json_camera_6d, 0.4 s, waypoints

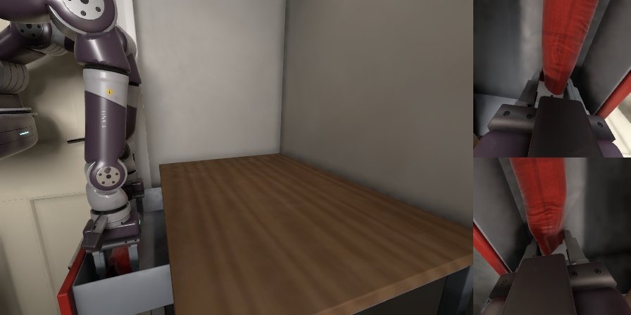R -248 244 479, 0 97 24, 94 -8 34, 49. L -330 190 701, 1 97 24, -93 9 -35, 50. Base. Camera 1141, -1 -97 -24
{"right": {"position": [-0.248, 0.244, 0.479], "rotation": [-0.351, -0.223, 0.909, 0.936, -0.083, 0.341], "gripper": 0.049}, "left": {"position": [-0.330, 0.190, 0.701], "rotation": [0.361, 0.221, -0.906, -0.933, 0.093, -0.349], "gripper": 0.050}, "base": [0.000, 0.000, 0.000]}

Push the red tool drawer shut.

{"right": {"position": [-0.247, 0.229, 0.477], "rotation": [-0.352, -0.223, 0.909, 0.936, -0.084, 0.342], "gripper": 0.050}, "left": {"position": [-0.329, 0.175, 0.698], "rotation": [0.362, 0.220, -0.906, -0.932, 0.090, -0.350], "gripper": 0.050}, "base": [0.000, 0.000, 0.000]}
